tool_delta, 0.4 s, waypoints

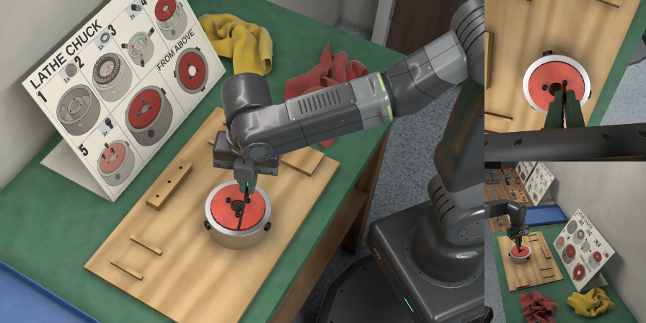R 3 1022 709, 0 100 0, 98 0 -18, 4. Camera 1147, -1 80 60, 100 1 0

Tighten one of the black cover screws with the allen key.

R500501508500500471496
